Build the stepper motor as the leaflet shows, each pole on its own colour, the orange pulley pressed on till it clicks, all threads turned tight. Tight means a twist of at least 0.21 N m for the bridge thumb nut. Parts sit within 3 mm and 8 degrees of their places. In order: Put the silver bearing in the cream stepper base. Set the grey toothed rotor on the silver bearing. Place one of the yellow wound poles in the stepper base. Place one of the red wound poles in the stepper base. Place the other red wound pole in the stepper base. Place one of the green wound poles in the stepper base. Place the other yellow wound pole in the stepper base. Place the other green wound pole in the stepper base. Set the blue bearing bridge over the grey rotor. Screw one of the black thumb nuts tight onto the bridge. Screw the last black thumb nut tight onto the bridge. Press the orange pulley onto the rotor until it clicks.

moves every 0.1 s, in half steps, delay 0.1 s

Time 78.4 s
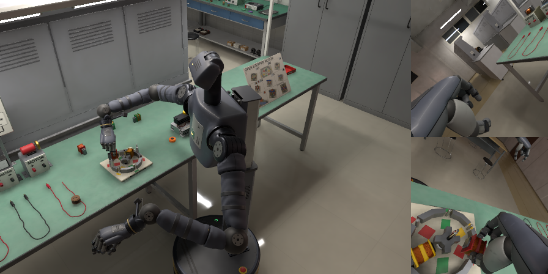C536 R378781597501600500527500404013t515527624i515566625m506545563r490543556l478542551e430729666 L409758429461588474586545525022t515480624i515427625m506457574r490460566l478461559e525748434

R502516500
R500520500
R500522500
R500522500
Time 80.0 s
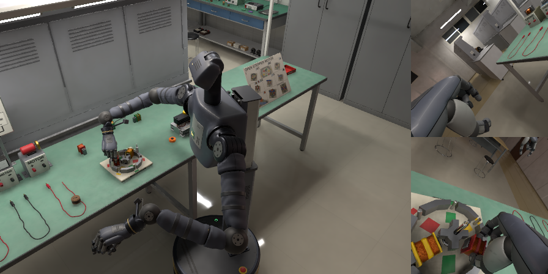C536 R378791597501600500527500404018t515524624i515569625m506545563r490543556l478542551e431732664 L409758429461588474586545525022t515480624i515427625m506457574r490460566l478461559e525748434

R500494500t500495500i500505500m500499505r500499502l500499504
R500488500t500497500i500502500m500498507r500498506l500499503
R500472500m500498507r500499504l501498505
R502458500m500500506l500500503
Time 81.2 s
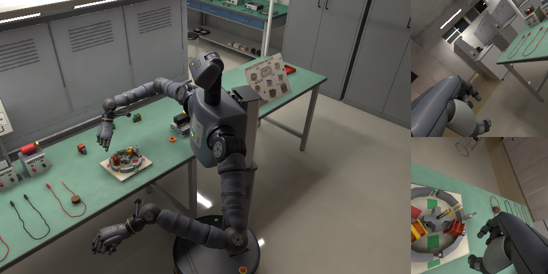C536 R364776607472596503498503400022t515521624i515573625m506543574r490541565l478540559e438718675 L409758429461588474586545525022t515480624i515427625m506457574r490460566l478461559e525748434

R410480544492544512500
R406486542492544506500
R402494538496546498500
R402504532500546488500
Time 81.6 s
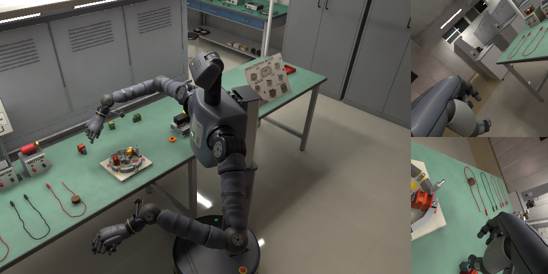C536 R343773617468594508465496406022t515521624i515573625m506543574r490540566l479539560e433722671 L409758429461588474586545525022t515480624i515427625m506457574r490460566l478461559e525748434

R410518522506542476500
R422528514512538470500
R442528506514530472500
R462522500512520478500
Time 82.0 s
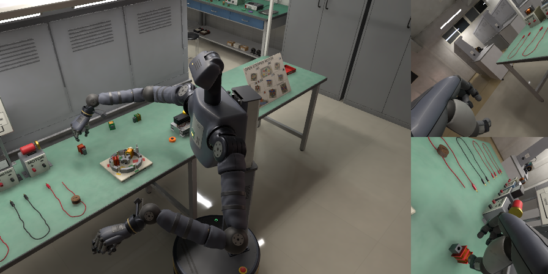C536 R325777622489597520439509421022t515521624i515573625m506543574r490540566l479539560e417728652 L409758429461588474586545525022t515480624i515427625m506457574r490460566l478461559e525748434

R482512498508510488500
hold
R502500500
hold
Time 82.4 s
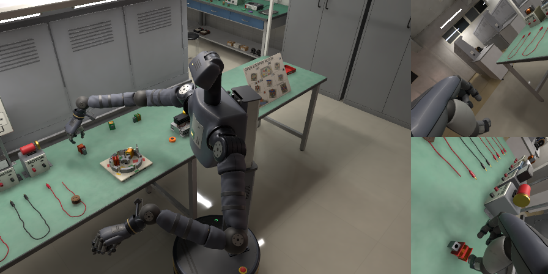C536 R322779622499597524435518426022t515521624i515573625m506543574r490540566l479539560e413727647 L409758429461588474586545525022t515480624i515427625m506457574r490460566l478461559e525748434

R500504500t500497500i500503500
R498522506
R496540512500500502500i500502500
R494548514
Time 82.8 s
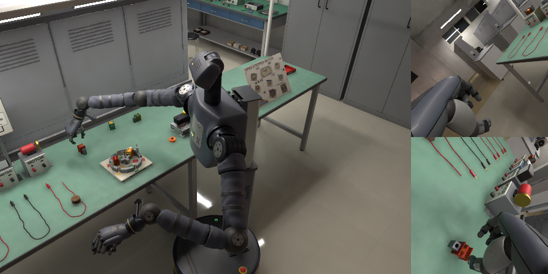C536 R322781623498597525435518426025t515519624i515575625m506543574r490540566l479539560e413728646 L409758429461588474586545525022t515480624i515427625m506457574r490460566l478461559e525748434

R494548512
R498544510
R500536508500502500500
R500526506
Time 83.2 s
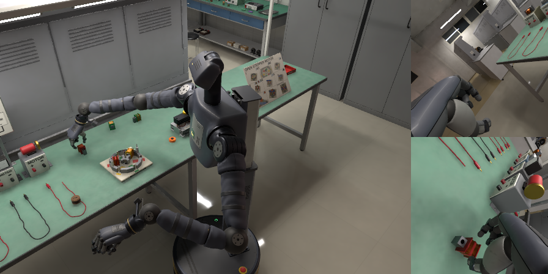C536 R321792626498597524435517426026t515518624i515575625m506543574r490540566l479539560e413731644 L409758429461588474586545525022t515480624i515427625m506457574r490460566l478461559e525748434

R500516504
R500508504
hold
hold
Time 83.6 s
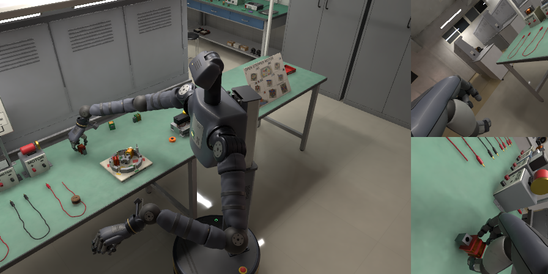C536 R321796627498597524434517427026t515518624i515575625m506543574r490540566l479539560e413733642 L409758429461588474586545525022t515480624i515427625m506457574r490460566l478461559e525748434

hold
R500500500t500505500i500495500
R500502500
Rt500505500i500495500
Rt500504500i500495500
Ri500495500
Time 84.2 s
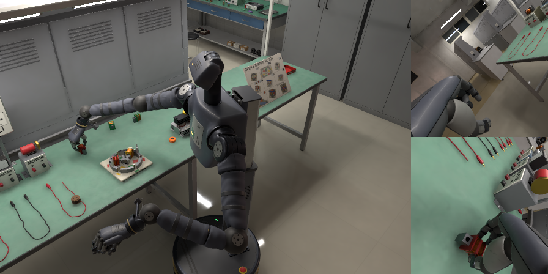C536 R321796627498597524434517427019t515523624i515571625m506543574r490540566l479539560e413733642 L409758429461588474586545525022t515480624i515427625m506457574r490460566l478461559e525748434

Rt500498500i500495500
Rt500506499i501493499
Rt502523494i503478493m500500497r500500498l500501498
Rt504538485i506467484r500500497l500500497
R500498500t505541482i507463481m500500497r500500497l501500497
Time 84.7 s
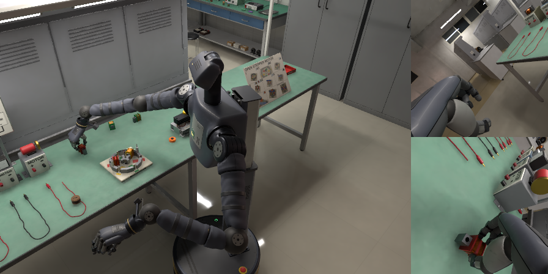C536 R321796627498597524434517427015t515525624i515565625m506543573r490540565l479539558e413733642 L409758429461588474586545525022t515480624i515427625m506457574r490460566l478461559e525748434

R500492500t505542482i508462481m500500497r500500497l501501498
R500482498m500500497r500500497l501501498
R500468500m500500497r500500497l500500498
R506458502498498502500t504540482i508461480m500500497r500500497l500500498
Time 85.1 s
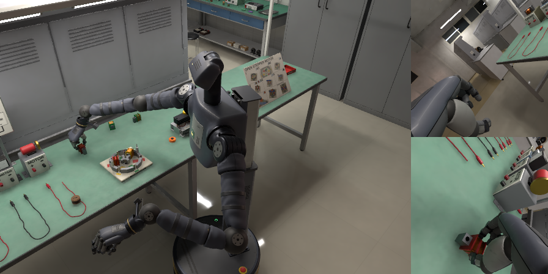C536 R321794627498597524434517427013t516526624i515566625m507544569r490540561l479540555e413732643 L408758429461588474586545525022t515480624i515427625m506457574r490460566l478461559e525748434

R528460508496492514500e540492570
R554468514492484526500m500500497r500501498l500501498
R578468516490476534500
R592458512490470538500
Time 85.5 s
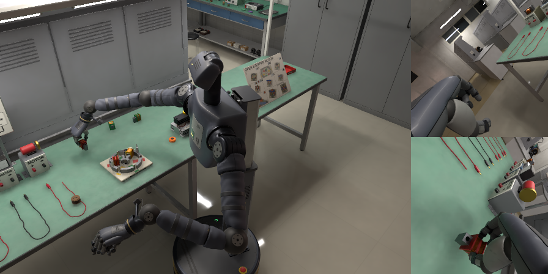C536 R328786629483596520439506421013t516526624i515566625m507544565r491541558l479541553e428729663 L408758429461588474586545525022t515480624i515427625m506457574r490460566l478461559e525748434

R600448504494468536500m500501498r499501498l500501499
R602444494500468528500
R600446486504468514500
R598448482508470502500r500502499l500500499
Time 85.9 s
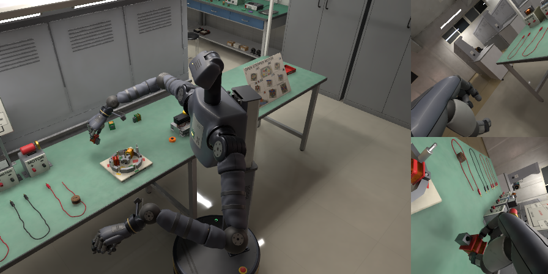C536 R349776629457590511460492409014t516526624i515566625m507545563r490542556l478542551e445704681 L409758429461588474586545525022t515480624i515427625m506457574r490460566l478461559e525748434

R596452480512470494500e530380508
R596454476512470492500
R598460470510470494500
R600470466510468494500
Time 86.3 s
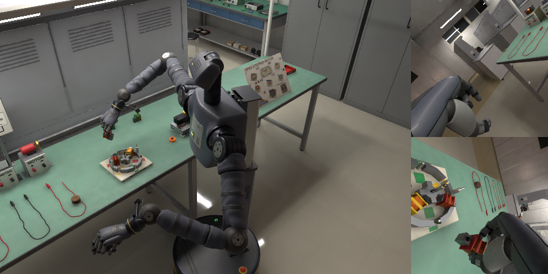C536 R370765623457590509481501402014t516526624i515566625m507545563r490543555l478542551e452681681 L409758429461588474586545525022t515480624i515427625m506457574r490460566l478461559e525748434

R598482460510468488500
R594498454512468480500
R584520448514468476500e476498490
R572540446516468476500
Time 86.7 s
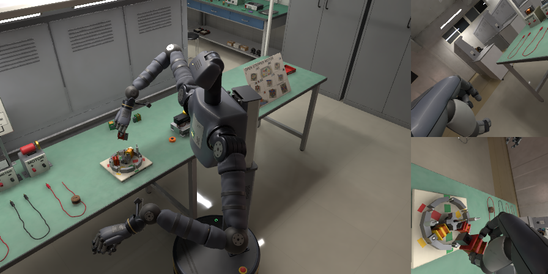C536 R389763615463593507502509400014t516526624i515566625m507545563r490543555l478542551e455676681 L409758429461588474586545525022t515480624i515427625m506457574r490460566l478461559e525748434

R556550450514472478500
R538548460510478482500
R522542478506486490500
R508532492
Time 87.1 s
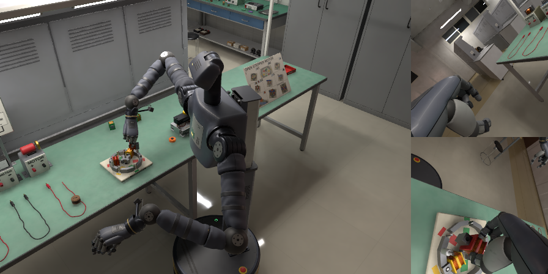C536 R403774604477597511527517405014t516527624i515566625m507545563r490543555l478542551e445694681 L409758429461588474586545525022t515480624i515427625m506457574r490460566l478461559e525748434

R502520498
R500512498
R500506498
R500500500
